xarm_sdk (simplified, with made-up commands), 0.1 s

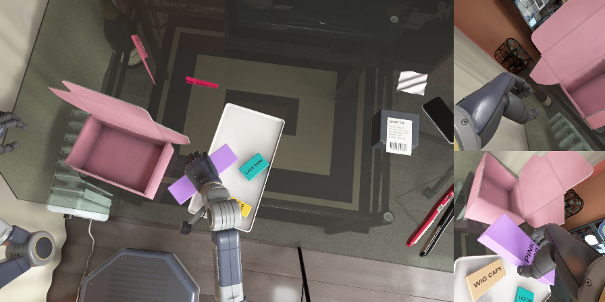R 490 -273 889, 28 -4 -96, 70 70 17, 55, tips 16 7 125, 21 77 125, 4 77 125, -12 78 122, -28 74 109. L 520 210 1003, 33 -8 -94, -91 24 -34, 35, tips 15 -22 124, 21 -72 126, 4 -72 125, -12 -73 122, -27 -75 109. Base. Camera 282 -375 1919, 26 3 -96, 10 -99 -1
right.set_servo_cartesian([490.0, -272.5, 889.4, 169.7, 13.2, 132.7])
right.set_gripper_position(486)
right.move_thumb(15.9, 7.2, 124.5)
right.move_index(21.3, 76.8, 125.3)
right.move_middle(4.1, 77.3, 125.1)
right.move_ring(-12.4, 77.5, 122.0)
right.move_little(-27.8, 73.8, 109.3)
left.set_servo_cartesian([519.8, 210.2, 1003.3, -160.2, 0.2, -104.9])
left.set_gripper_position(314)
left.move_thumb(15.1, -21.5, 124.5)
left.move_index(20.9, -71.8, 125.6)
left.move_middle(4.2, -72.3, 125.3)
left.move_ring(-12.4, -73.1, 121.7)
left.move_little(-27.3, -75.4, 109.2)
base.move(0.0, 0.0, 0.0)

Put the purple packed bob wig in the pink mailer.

right.set_servo_cartesian([468.8, -244.5, 898.8, 168.5, 12.1, 124.0])
right.set_gripper_position(356)
right.move_thumb(16.2, 20.1, 124.2)
right.move_index(21.0, 69.1, 124.3)
right.move_middle(4.1, 73.9, 123.9)
right.move_ring(-12.4, 76.2, 121.9)
right.move_little(-27.8, 73.6, 109.3)
left.set_servo_cartesian([520.1, 210.3, 1003.0, -160.2, 0.2, -104.9])
left.move_thumb(15.2, -21.6, 124.5)
left.move_index(20.9, -72.0, 125.7)
left.move_middle(4.1, -72.2, 125.4)
left.move_ring(-12.5, -73.0, 121.7)
left.move_little(-27.2, -75.2, 109.2)
